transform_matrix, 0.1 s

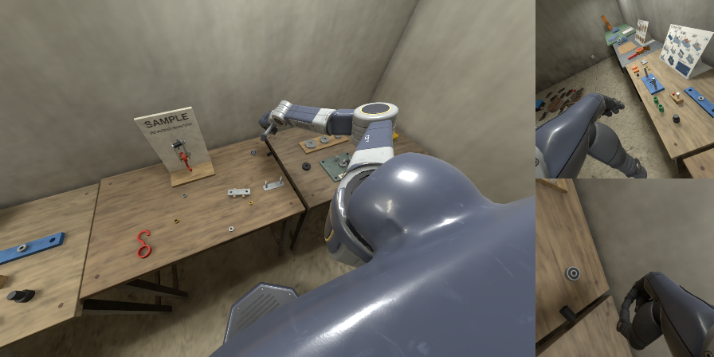R 653 -474 952, 14 -41 -90, 97 22 5, 0, tips 18 40 106, 19 51 108, 7 45 63, -10 43 56, -22 42 51. L 376 437 1215, 26 4 -96, -18 -98 -9, 96, tips 15 12 123, 21 -106 124, 4 -106 125, -13 -107 122, -28 -104 102. Base. Head -36 53. Camera 93 -44 1507, 49 -36 -80, -59 -81 0
right matrix: -0.176 0.975 0.137 0.653 0.886 0.217 -0.409 -0.474 -0.429 0.050 -0.902 0.952; gripper: 0.000; thumb: 0.018 0.040 0.106; index: 0.019 0.051 0.108; middle: 0.007 0.045 0.063; ring: -0.010 0.043 0.056; little: -0.022 0.042 0.051
left matrix: 0.949 -0.176 0.261 0.376 -0.194 -0.980 0.041 0.437 0.249 -0.090 -0.964 1.215; gripper: 0.096; thumb: 0.015 0.012 0.123; index: 0.021 -0.106 0.124; middle: 0.004 -0.106 0.125; ring: -0.013 -0.107 0.122; little: -0.028 -0.104 0.102
base: 0.000 0.000 0.000
head: -0.635 0.920

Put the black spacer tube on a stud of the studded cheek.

right matrix: -0.136 0.988 0.077 0.642 0.932 0.154 -0.329 -0.469 -0.337 0.027 -0.941 0.945; thumb: 0.018 0.044 0.104; index: 0.020 0.046 0.105; little: -0.021 0.041 0.051
left matrix: 0.949 -0.177 0.261 0.376 -0.194 -0.980 0.041 0.437 0.248 -0.089 -0.965 1.215
